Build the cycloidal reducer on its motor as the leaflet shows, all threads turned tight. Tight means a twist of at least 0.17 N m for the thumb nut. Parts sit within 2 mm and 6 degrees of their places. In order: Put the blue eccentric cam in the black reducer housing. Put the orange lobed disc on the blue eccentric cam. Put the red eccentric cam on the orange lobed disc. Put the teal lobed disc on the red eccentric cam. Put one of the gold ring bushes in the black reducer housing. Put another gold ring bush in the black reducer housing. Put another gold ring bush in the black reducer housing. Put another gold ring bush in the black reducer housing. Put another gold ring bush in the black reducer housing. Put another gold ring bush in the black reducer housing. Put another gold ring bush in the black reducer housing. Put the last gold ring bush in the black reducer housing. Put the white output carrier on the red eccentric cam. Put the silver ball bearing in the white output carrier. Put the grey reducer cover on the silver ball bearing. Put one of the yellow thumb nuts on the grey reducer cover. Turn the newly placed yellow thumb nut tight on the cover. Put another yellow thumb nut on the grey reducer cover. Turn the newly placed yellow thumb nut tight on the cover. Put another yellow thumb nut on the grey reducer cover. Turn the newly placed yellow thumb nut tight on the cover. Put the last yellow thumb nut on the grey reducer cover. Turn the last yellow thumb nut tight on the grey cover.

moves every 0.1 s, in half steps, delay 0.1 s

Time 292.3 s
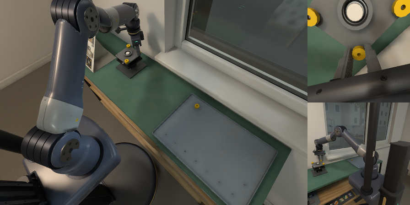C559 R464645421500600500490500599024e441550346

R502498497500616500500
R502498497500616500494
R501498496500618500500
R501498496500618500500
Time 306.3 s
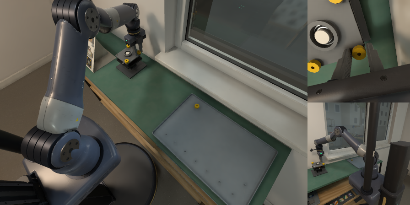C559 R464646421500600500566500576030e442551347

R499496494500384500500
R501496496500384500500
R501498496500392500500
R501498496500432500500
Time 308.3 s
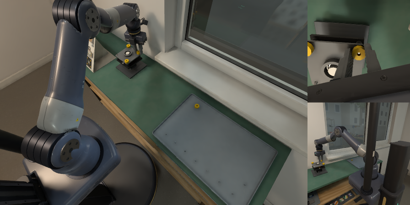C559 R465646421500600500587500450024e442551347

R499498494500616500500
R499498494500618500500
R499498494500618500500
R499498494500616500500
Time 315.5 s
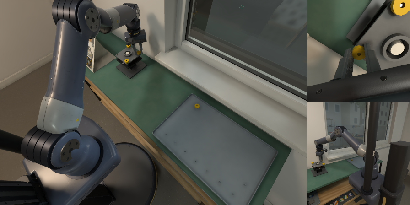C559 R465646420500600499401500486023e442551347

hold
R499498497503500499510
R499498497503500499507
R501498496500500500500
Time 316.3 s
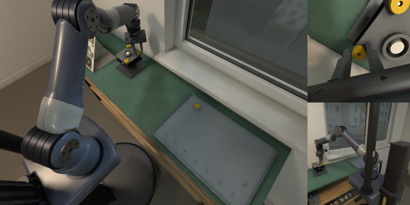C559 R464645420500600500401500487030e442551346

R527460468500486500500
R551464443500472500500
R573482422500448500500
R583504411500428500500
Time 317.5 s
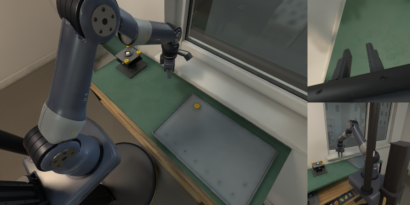C559 R511646373500600501495501400030e463537323

R585520408498416499500
R585522408500416500500
R584524410500418500500
R579528414498424499500
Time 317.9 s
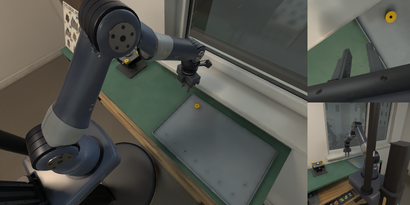C559 R530651353499600501555501416030e474540314

R565532431498446499500
R547534450500470500500
R524528473501488498500
R508520488
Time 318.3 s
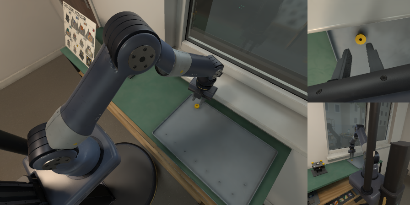C559 R542659339499600500580501440030e484546308

R499514497
R498512499
hold
hold
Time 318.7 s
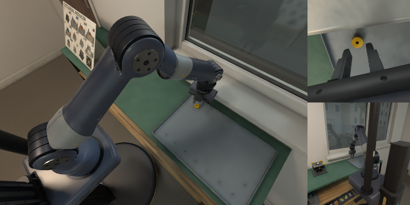C559 R543662339500600500580500440030e485548308

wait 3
R499500502
R498500503
R497498501
hold
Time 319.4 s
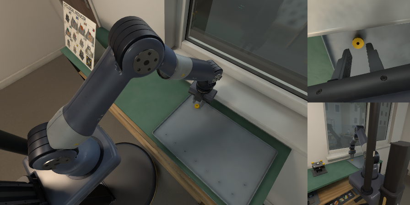C559 R543662339500600500580500440030e485548308

hold
R498520499
R498538499500498500500
R499536497
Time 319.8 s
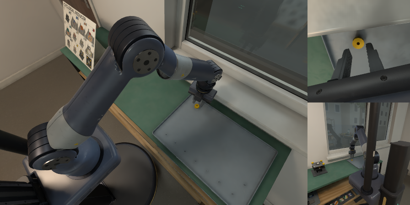C559 R543664339500600500580500440030e486549309

R499524497
R498516499
R498512499
R498506499
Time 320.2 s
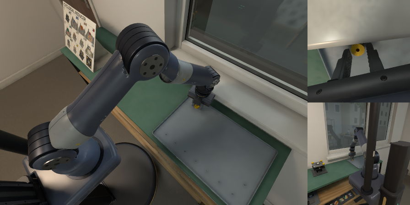C559 R543670339500600500581500441030e488553310

hold
hold
R498498499500500500470
hold
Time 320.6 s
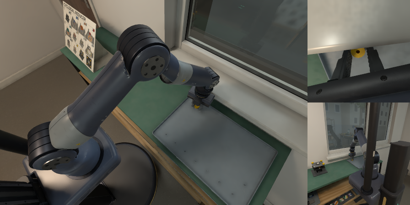C559 R543671339500600500581500441029e488554310

hold
hold
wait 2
R496478499
R491456503500498500500
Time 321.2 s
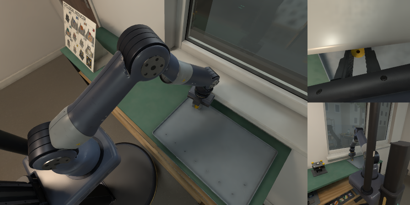C559 R543671339500600500581500441023e488554310

R465440522500482500500
R438436545500462500500
R416444561500438500500
R407458567500420500500
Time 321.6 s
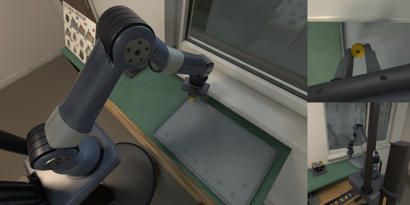C559 R533658346500600500591500458023e481545311

R404466570499410502500
R401468570499408502500
R401470570500410500500
R402470571502410501500
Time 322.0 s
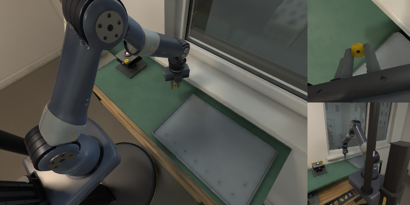C559 R512651362500600500597500524023e468536317

R402470571502408501500
R402470571500408500500
R402470571500410500500
R402470571499410502500
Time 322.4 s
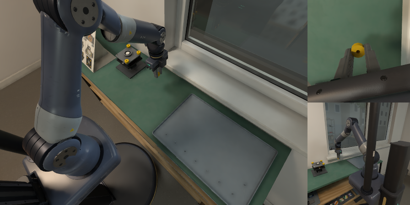C559 R491645378501600500559500581023e455532323

R404468570501410503500
R401468570502410501500
R402470571502410501500
R402470571500408500500
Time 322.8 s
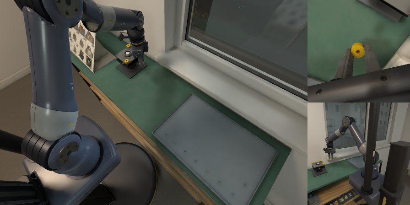C559 R469638394500600500494500600023e443531328

R404470570499408502500
R404470570501410503500
R404474570502414501500
R407478567502420501500
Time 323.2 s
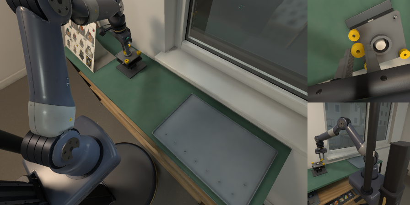C559 R448632410500600500432500573023e433534335

R423492556502444501500
R442504542502472501500
R467512523
R487516508500498500500
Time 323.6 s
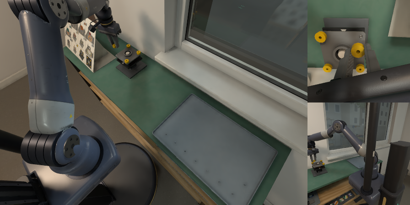C559 R432631421500600500411500545023e426540342

R498514499
R499510497
R499504497
hold
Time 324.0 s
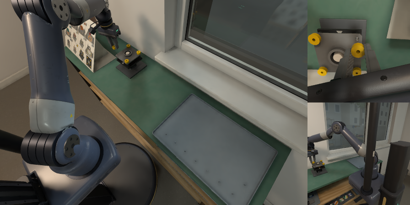C559 R431634422500600500411500545023e425542344

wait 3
R502498497
R503498495
hold
hold
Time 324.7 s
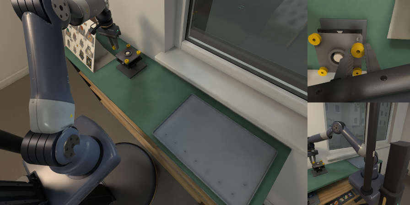C559 R432634421500600500411500545023e425542344

hold
R499524494
R499548494
R499542494
R501522496
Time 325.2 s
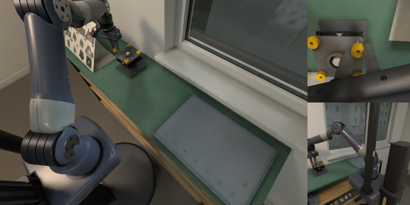C559 R432640421500600500411500545023e425544345

R499510497
R499510497
R499510497
R499508497
